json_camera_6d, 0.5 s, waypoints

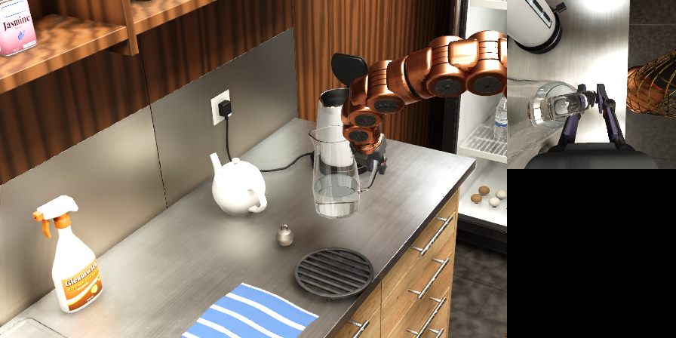R 299 -7 1667, 32 45 83, 86 23 -45, 18. Camera 991, -8 -87 -49
{"arm": {"position": [0.299, -0.007, 1.667], "rotation": [0.395, -0.861, 0.320, 0.863, 0.228, -0.451], "gripper": 0.018}}

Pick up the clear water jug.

{"arm": {"position": [0.301, 0.000, 1.665], "rotation": [0.441, -0.850, 0.288, 0.851, 0.293, -0.436], "gripper": 0.000}}
